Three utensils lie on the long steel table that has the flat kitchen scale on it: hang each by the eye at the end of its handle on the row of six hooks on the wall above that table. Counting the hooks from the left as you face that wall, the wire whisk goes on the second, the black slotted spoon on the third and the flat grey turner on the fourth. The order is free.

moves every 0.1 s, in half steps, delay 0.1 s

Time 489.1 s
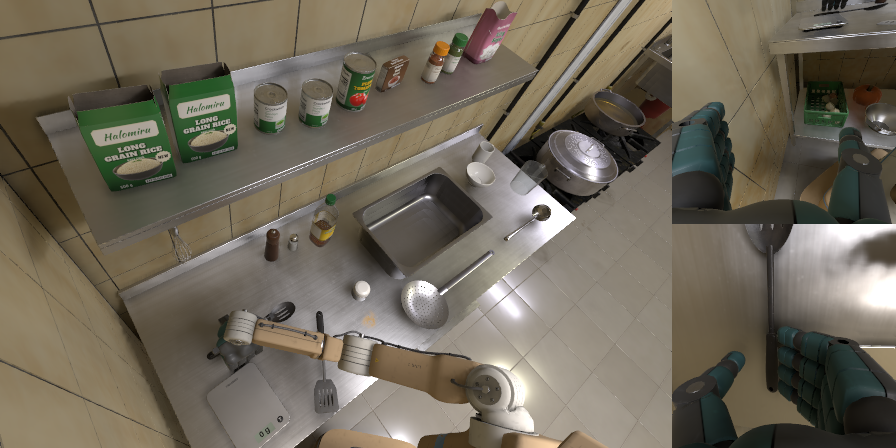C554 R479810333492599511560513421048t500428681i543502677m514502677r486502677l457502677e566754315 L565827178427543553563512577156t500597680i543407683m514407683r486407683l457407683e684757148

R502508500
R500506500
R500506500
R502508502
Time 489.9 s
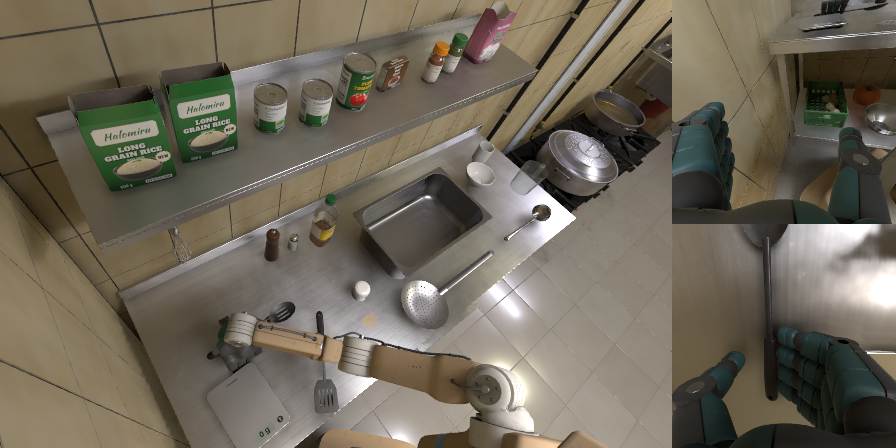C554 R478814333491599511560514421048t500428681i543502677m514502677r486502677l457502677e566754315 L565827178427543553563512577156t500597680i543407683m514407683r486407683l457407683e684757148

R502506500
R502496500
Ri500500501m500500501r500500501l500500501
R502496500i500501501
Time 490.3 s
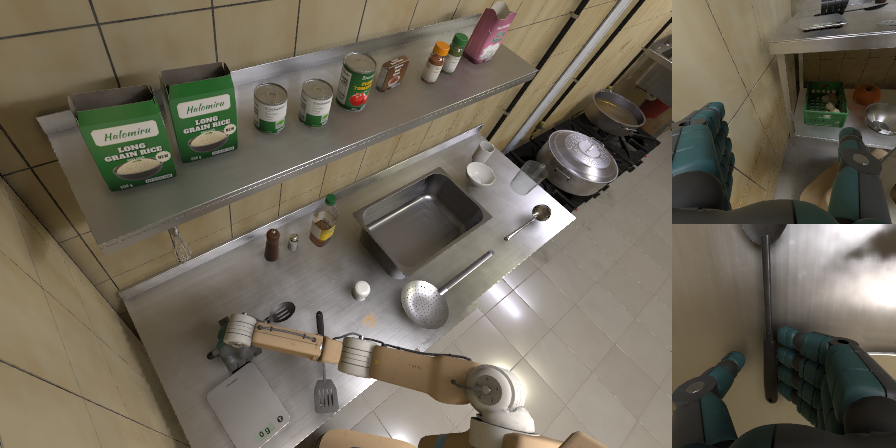C554 R478815333492599511560514421048t500428681i543502677m514502677r486502677l457502677e565754314 L565827178427543553563512577156t500597680i543407683m514407683r486407683l457407683e684757148

Ri500500501
hold
Ri500501500m500501500r500501500l500501500
Rt500510500
R502498500500502500500t500514501i500502500m500502500r500502500l500502500
Rt500514501
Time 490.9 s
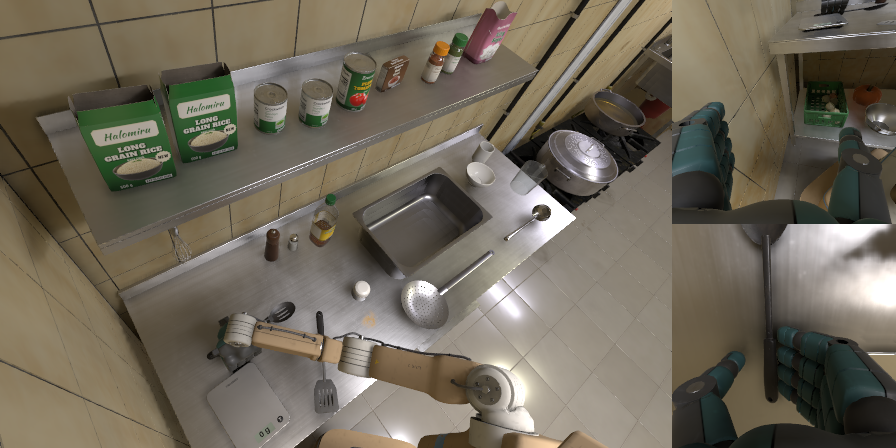C554 R478815333492599511560514421046t500429681i543502677m514502677r486502677l457502677e565754314 L565827178427543553563512577156t500597680i543407683m514407683r486407683l457407683e684757148

Rt500513501
Rt500511501
Rt500511501i500500501m500500501r500500501l500500501
Rt500510500i500499500m500499500r500499500l500499500
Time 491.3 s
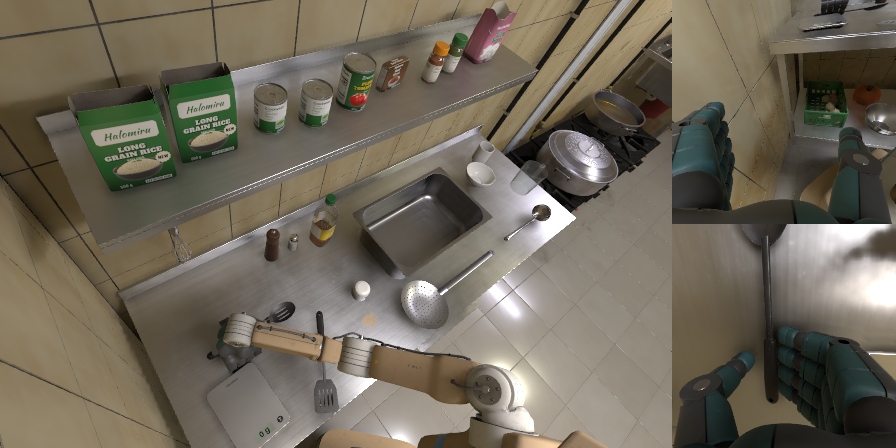C554 R478815333492599511559514421032t500445682i543503677m514503677r486503677l457503677e565754314 L565827178427543553563512577156t500597680i543407683m514407683r486407683l457407683e684757148

Rt500510500
Rt500509500i500499500m500499500r500499500l500499500
Rt500509501i500499500m500499500r500499500l500499500
Rt500508501
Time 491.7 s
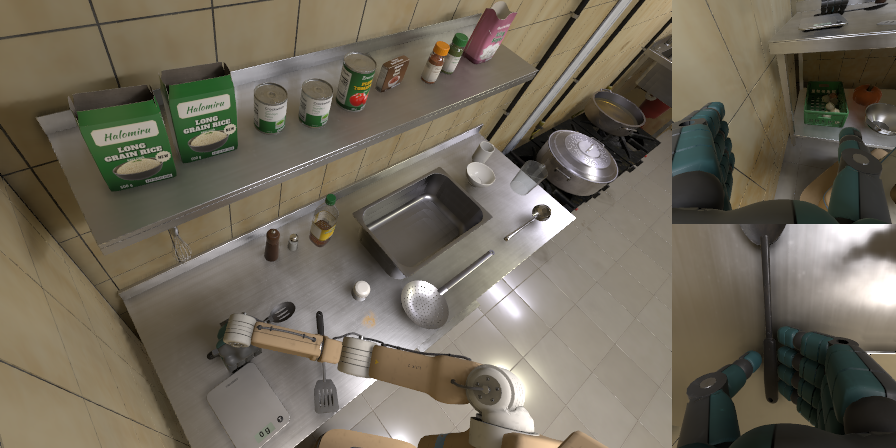C554 R478815333492599511559514421021t500454682i543502677m514502677r486502677l457502677e565754314 L565827178427543553563512577156t500597680i543407683m514407683r486407683l457407683e684757148

Rt500508501
Rt500508501i500501500m500501500r500501500l500501500
Rt500508500
hold
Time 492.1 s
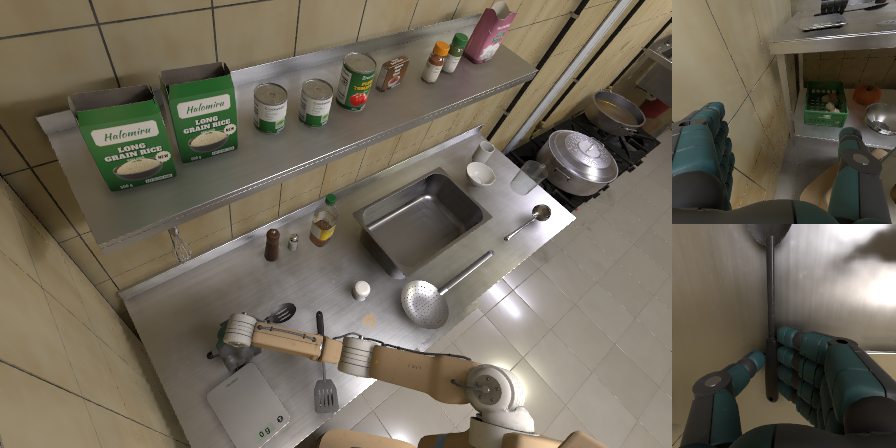C554 R478814333491599512559515421017t500459684i543502678m514502678r486502678l457502678e565754314 L565827178427543553563512577156t500597680i543407683m514407683r486407683l457407683e684757148

Ri500500499m500500499r500500499l500500499
hold
Ri500499499m500499499r500499499l500499499
R506502497i500498499m500498499r500498499l500498499
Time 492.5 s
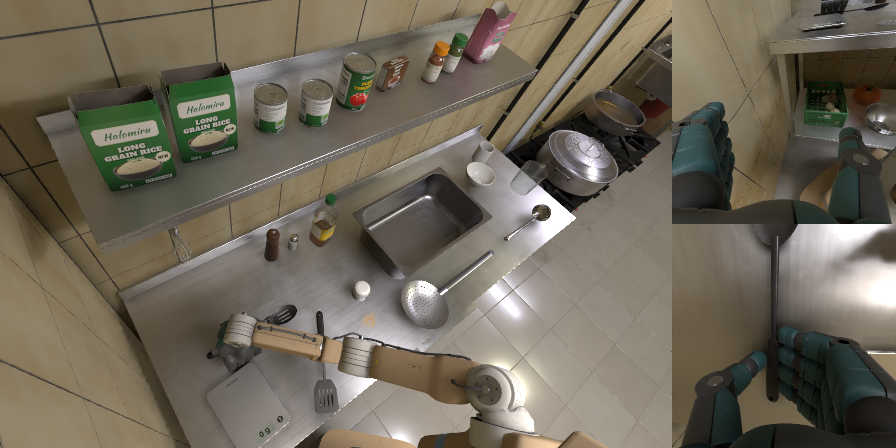C554 R478814333491599512559515421017t500460684i543503677m514503677r486503677l457503677e565754314 L565827178427543553563512577156t500597680i543407683m514407683r486407683l457407683e684757148

hold
R506502501498502498500i500497500m500497500r500497500l500497500
R507502507498506498500
R508502511498512498500
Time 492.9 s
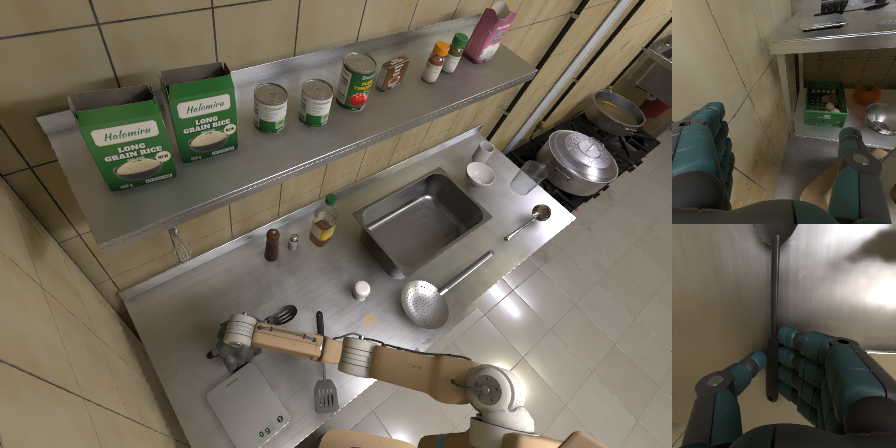C554 R478814333491599512559515420015t500460684i543502677m514502677r486502677l457502677e565754314 L565827178427543553563512577156t500597680i543407683m514407683r486407683l457407683e684757148

R509502515498520498500i500498500m500498500r500498500l500498500
R509500515500526498500i500499500m500499500r500499500l500499500
R509500515500530498500i500500499m500500499r500500499l500500499
R509500513498534498500i500501499m500501499r500501499l500501499
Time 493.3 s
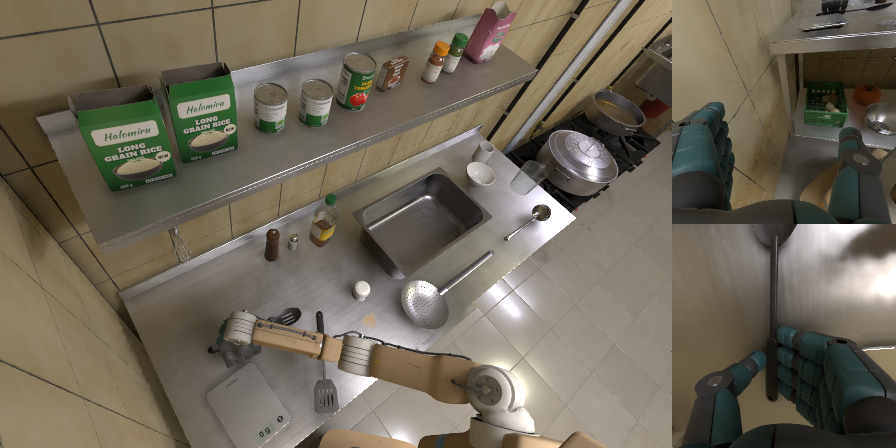C554 R479814336493599513548515414015t500460684i543501678m514501678r486501678l457501678e565753315 L565827178427543553563512577156t500597680i543407683m514407683r486407683l457407683e684757148

R509500513498534498500i500502499m500502499r500502499l500502499
R510500510500534498500
R510500508500534498500
R510500508500534498500i500498500m500498500r500498500l500498500
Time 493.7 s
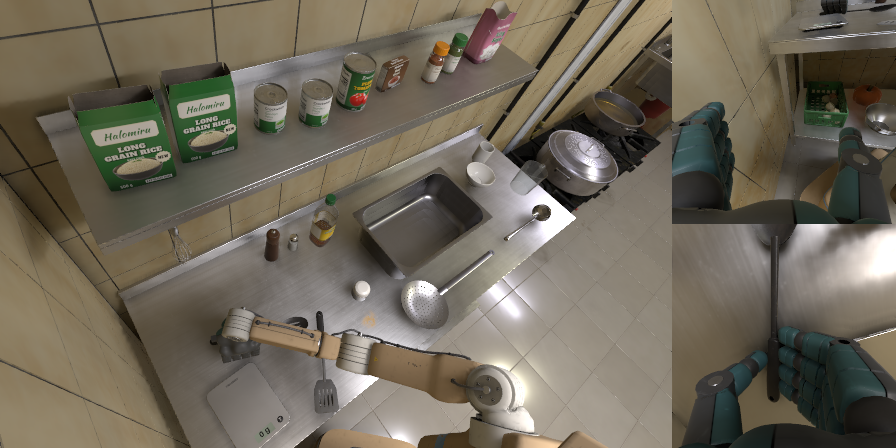C554 R480814338496599514526515405016t500462684i543503677m514503677r486503677l457503677e564751316 L565827178427543553563512577156t500597680i543407683m514407683r486407683l457407683e684757148

R510500510500534498500i500496500m500496500r500496500l500496500
R510500510498534498500
R511498512498534500500i500496500m500496500r500496500l500496500
R513500512500534500500i500497499m500497499r500497499l500497499
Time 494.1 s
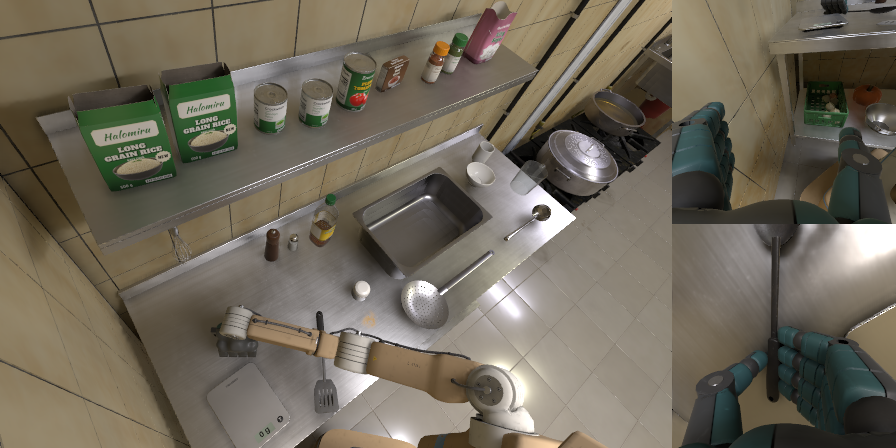C554 R481814340500599515502515401015t500462684i543502678m514502678r486502678l457502678e562749316 L565827178427543553563512577156t500597680i543407683m514407683r486407683l457407683e684757148

R511500512500534498500
R510498510500534498500i500499498m500499498r500499498l500499498
R513498512500534498500i500501499m500501499r500501499l500501499
R513498512498534500500i500502499m500502499r500502499l500502499
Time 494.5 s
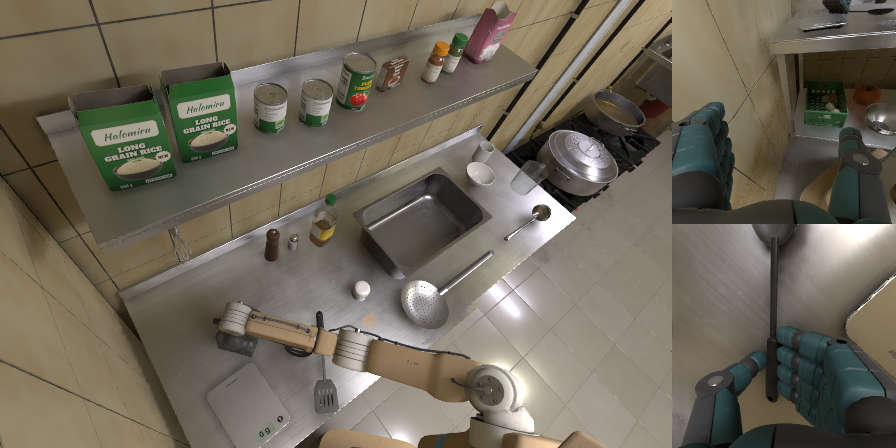C554 R482814343504599514478515404014t500461684i543501678m514501678r486501678l457501678e560747317 L565827178427543553563512577156t500597680i543407683m514407683r486407683l457407683e684757148

R513498512498534500500
R515498513500534500500i500499500m500499500r500499500l500499500
R515498515500534500500i500498500m500498500r500498500l500498500
R518498517500530500500i500497500m500497500r500497500l500497500
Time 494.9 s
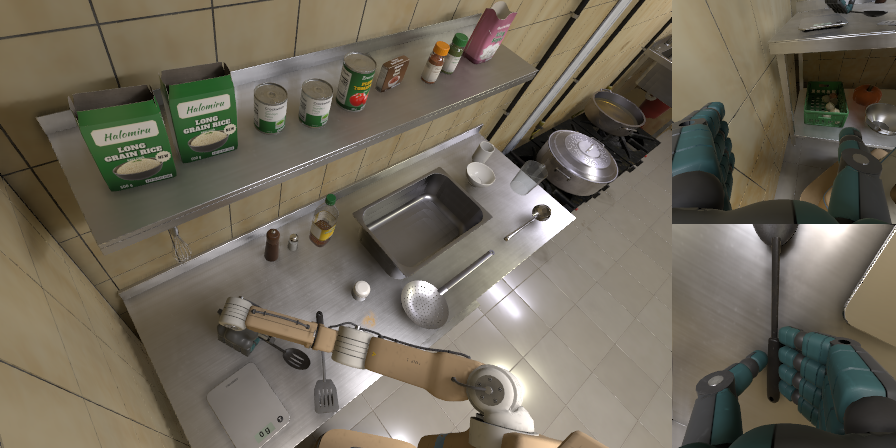C554 R484814346507599513455515412015t500462683i543503677m514503677r486503677l457503677e560745318 L565827178427543553563512577156t500597680i543407683m514407683r486407683l457407683e684757148

R520498518498526498500i500496500m500496500r500496500l500496500
R520496517498518498500t500504500
R517496513500510500500
R512498508500506500500
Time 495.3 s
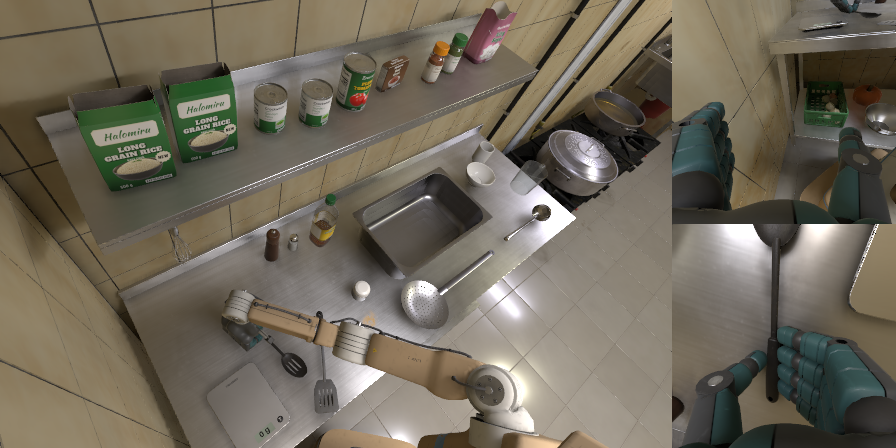C554 R487814349510599511439515422014t500461684i543501678m514501678r486501678l457501678e561744321 L565827178427543553563512577156t500597680i543407683m514407683r486407683l457407683e684757148

R507498503500502500500
hold
hold
Rt500490500i500503500m500503500r500503500l500503500
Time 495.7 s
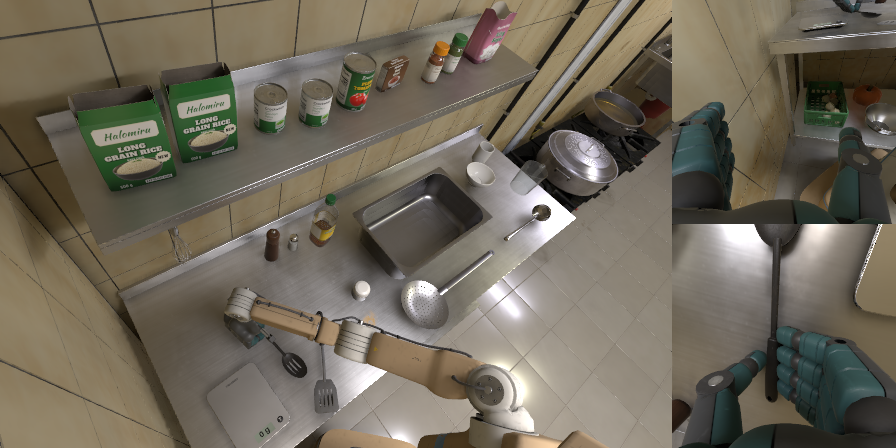C554 R489814351510599511437515424014t500461684i543501678m514501678r486501678l457501678e562745322 L565827178427543553563512577156t500597680i543407683m514407683r486407683l457407683e684757148

Rt500486501
Rt500486501i500503500m500503500r500503500l500503500
Rt500486500i500501499m500501499r500501499l500501499
Rt500485500i500499499m500499499r500499499l500499499
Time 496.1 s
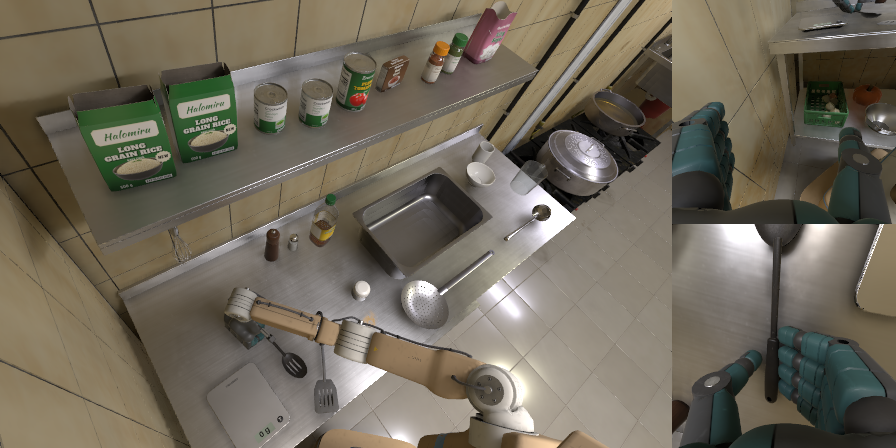C554 R489814351511599511437515424026t500451685i543503678m514503678r486503678l457503678e562745322 L565827178427543553563512577156t500597680i543407683m514407683r486407683l457407683e684757148

Rt500489498
Rt500492498
Rt500494498i500499500m500499500r500499500l500499500
Rt500493498
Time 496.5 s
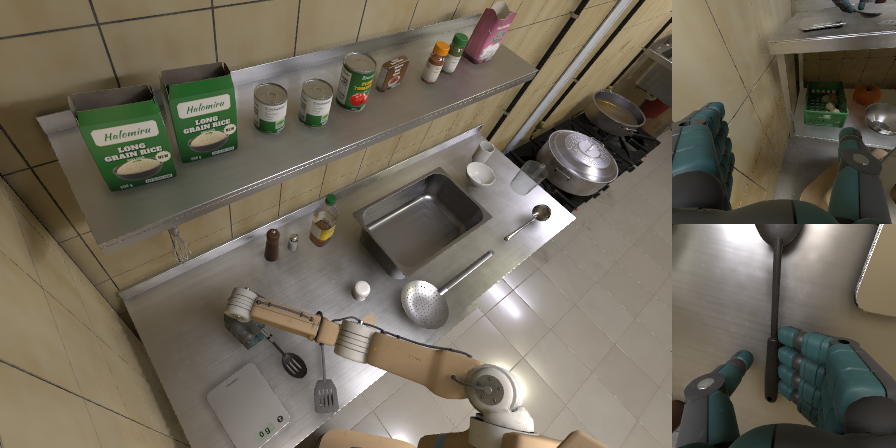C554 R489814351510599511437515424038t500439684i543503677m514503677r486503677l457503677e562745322 L565827178427543553563512577156t500597680i543407683m514407683r486407683l457407683e684757148

Rt500492498
Rt500492497
hold
R502492500
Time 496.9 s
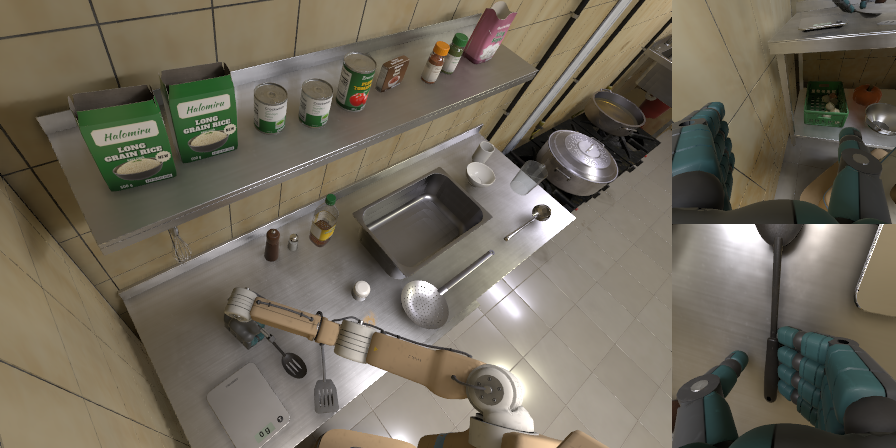C554 R489814351510599511437515424045t500431682i543502677m514502677r486502677l457502677e562745322 L565827178427543553563512577156t500597680i543407683m514407683r486407683l457407683e684757148

R502480498
R501464496500502500500
R501446494498508502500
R503438495498516502500
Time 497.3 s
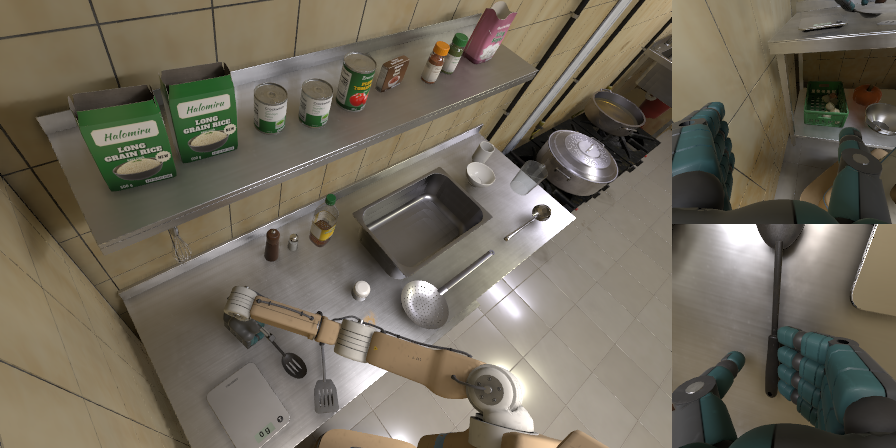C554 R488811351510599511437515424048t500428680i543502677m514502677r486502677l457502677e562744322 L565827178427543553563512577156t500597680i543407683m514407683r486407683l457407683e684757148

R510452500496532503500
R515474503494548503500
R520496506492560502500
R520506508492566502500
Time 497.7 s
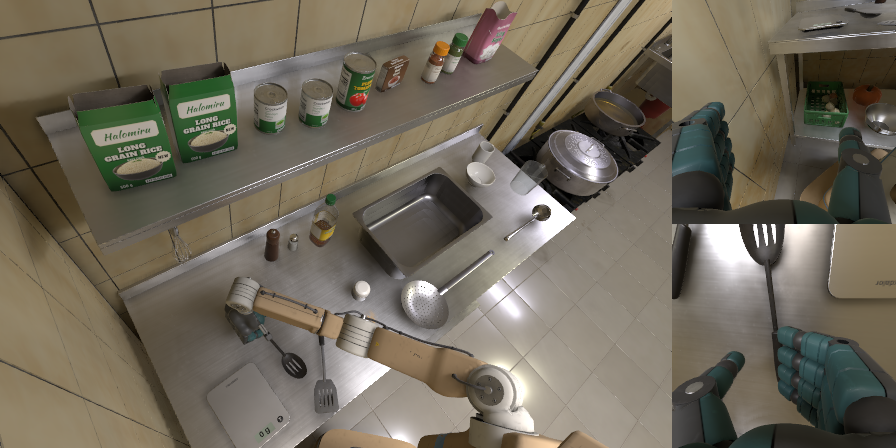C554 R490802351509599505417511445048t500428680i543502677m514502677r486502677l457502677e563743327 L565827178427543553563512577156t500597680i543407683m514407683r486407683l457407683e684757148

R520512506492568502500
R518512507492568502500
R516508509494566501500
R516506507494566499500
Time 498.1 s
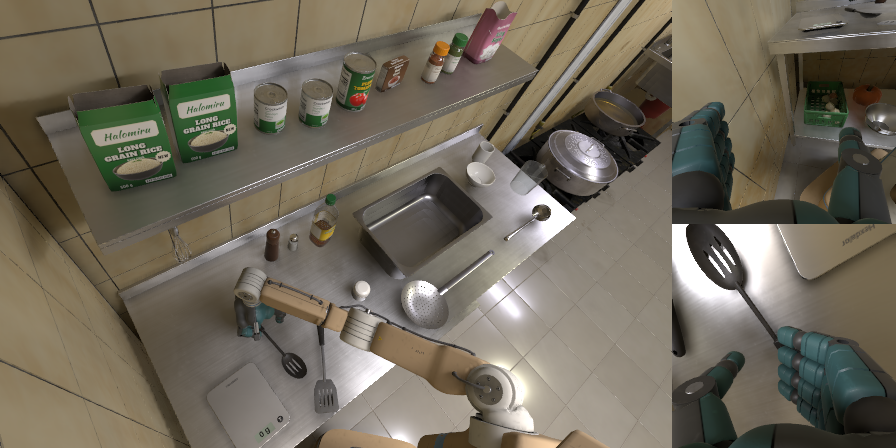C554 R493805353508600495401508492048t500428680i543502677m514502677r486502677l457502677e567744332 L565827178427543553563512577156t500597680i543407683m514407683r486407683l457407683e684757148

R512500508492568500500
R510496508492568500500
R510494508494566499500
R510494508494566499500
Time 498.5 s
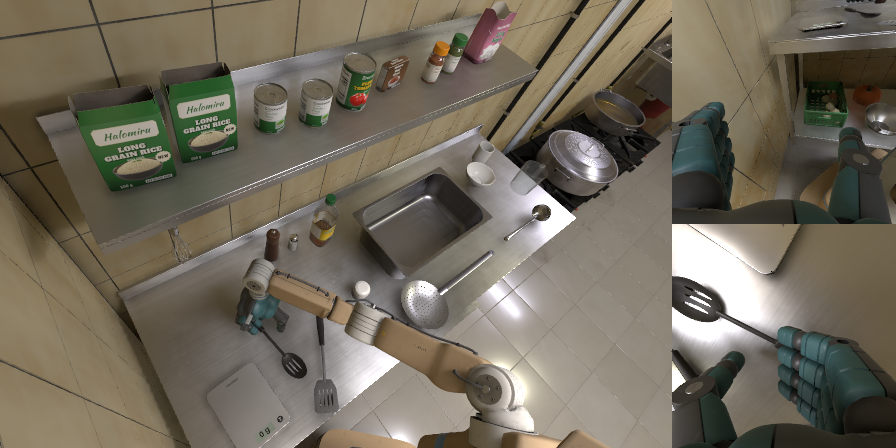C554 R495806355504599487410509542048t500428680i543502677m514502677r486502677l457502677e571744336 L565827178427543553563512577156t500597680i543407683m514407683r486407683l457407683e684757148

R509494506491566498500
R511496506489568496500
R511498504489568496500
R511500506491568496500
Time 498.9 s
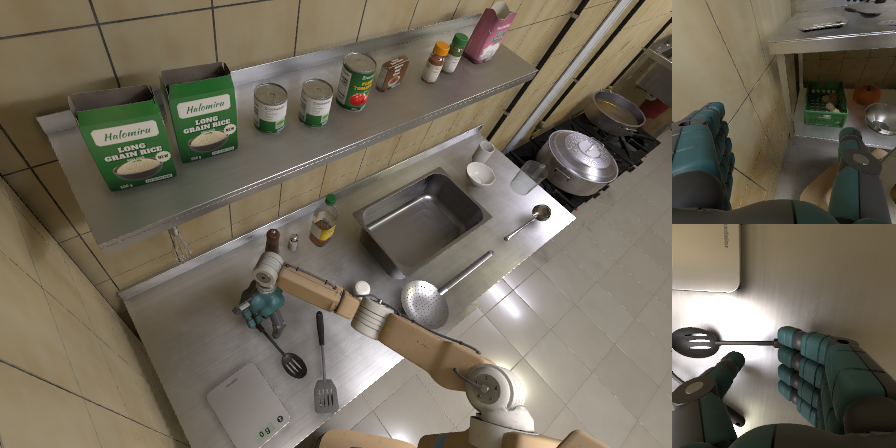C554 R497805356498598481436514576048t500428680i543502677m514502677r486502677l457502677e575745339 L565827178427543553563512577156t500597680i543407683m514407683r486407683l457407683e684757148

R513500506489566494500
R514496507489566494500
R512490510487566494500
R511486512487566494500
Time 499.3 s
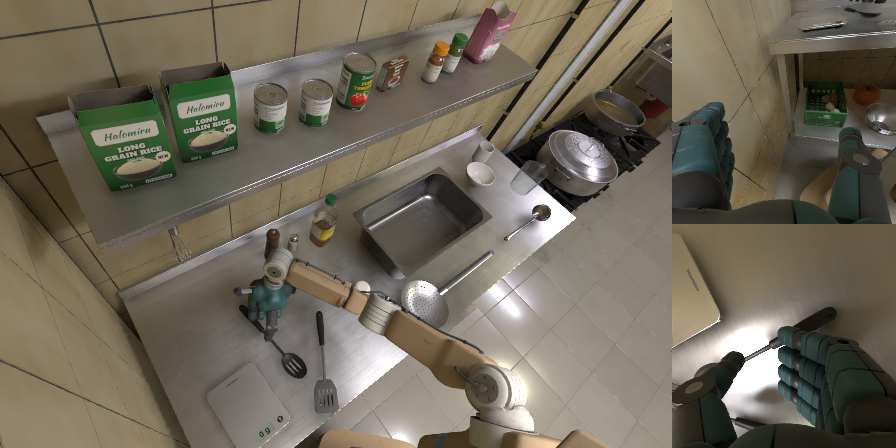C554 R499806359490596476488523596048t500428680i543502677m514502677r486502677l457502677e583747345 L565827178427543553563512577156t500597680i543407683m514407683r486407683l457407683e684757148

R509480515487566494500
R509476513487566494500
R507480513487562494500
R506490511485556497500
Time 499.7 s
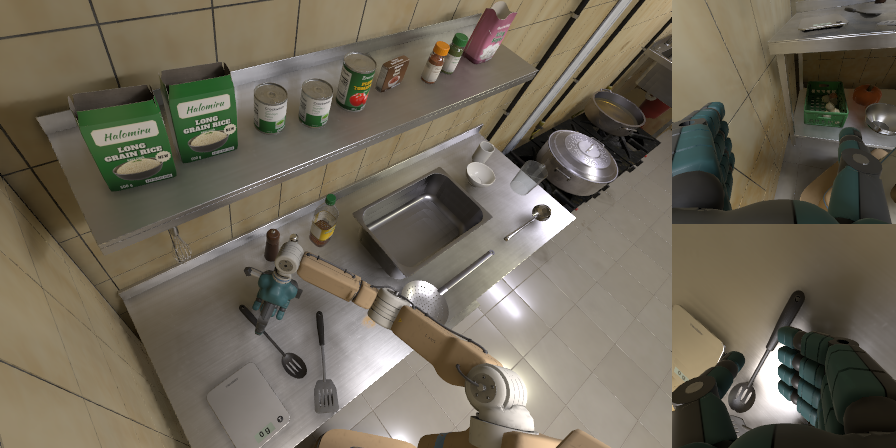C554 R500803362482595474531531590048t500428680i543502677m514502677r486502677l457502677e589747349 L565827178427543553563512577156t500597680i543407683m514407683r486407683l457407683e684757148

R504512507487546496500
R501528504489534498500
R500536498493522497500
R499532496498510498500
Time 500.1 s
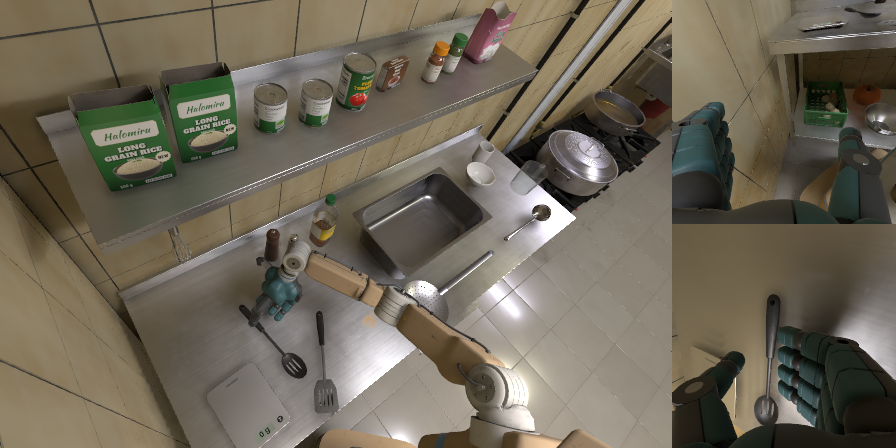C554 R500806364475593472562538569048t500428680i543502677m514502677r486502677l457502677e593749350 L565827178427543553563512577156t500597680i543407683m514407683r486407683l457407683e684757148

R499522496
R502512498
R504502497
R504498497
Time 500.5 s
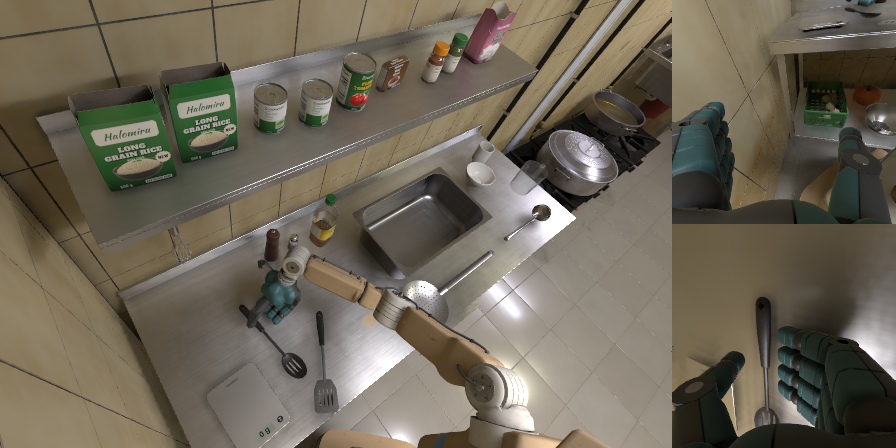C554 R500811364474593472564538567048t500428680i543502677m514502677r486502677l457502677e593750349 L565827178427543553563512577156t500597680i543407683m514407683r486407683l457407683e684757148

hold
hold
Ri500493496m500493496r500493496l500493496
hold
hold
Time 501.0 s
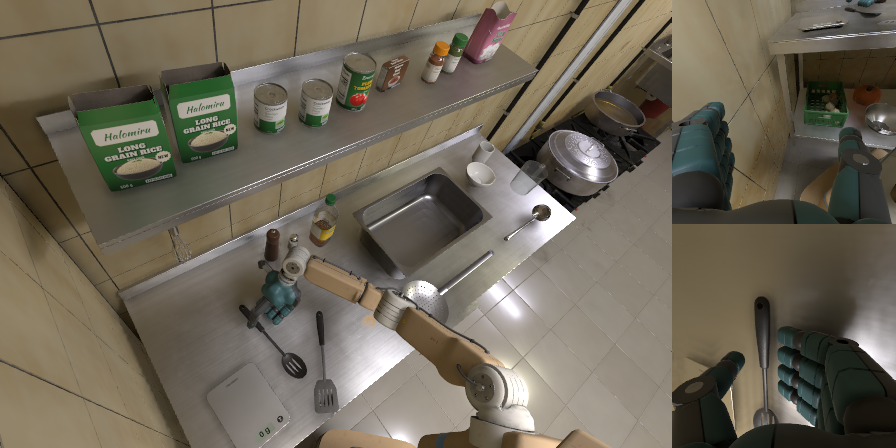C554 R500811364474593472564538567045t500428680i543499676m514499676r486499676l457499676e593751349 L565827178427543553563512577156t500597680i543407683m514407683r486407683l457407683e684757148

Ri500497497m500497497r500497497l500497497
Ri500498497m500498497r500498497l500498497
Ri500498497m500498497r500498497l500498497
Ri500498497m500498497r500498497l500498497
Ri500497497m500497497r500497497l500497497
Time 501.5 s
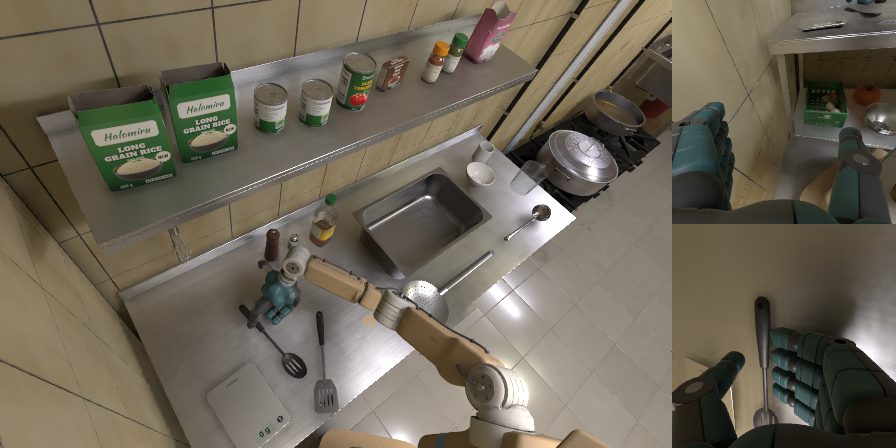C554 R500811364474593472564538567040t500428680i543493671m514493671r486493671l457493671e593751349 L565827178427543553563512577156t500597680i543407683m514407683r486407683l457407683e684757148

Ri500497497m500497497r500497497l500497497
Ri500498497m500498497r500498497l500498497
Ri500498497m500498497r500498497l500498497
hold
R502496498
R501500496500502500500
R501504494
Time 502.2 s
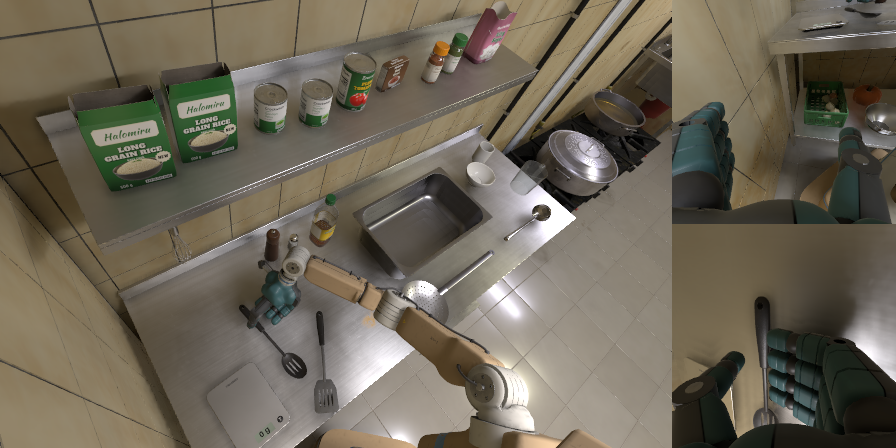C554 R500811364474593472564538567036t500428680i543490666m514490666r486490666l457490666e593751349 L565827178427543553563512577156t500597680i543407683m514407683r486407683l457407683e684757148

R500506492
R500506492
R500506492
R500506492502502500500
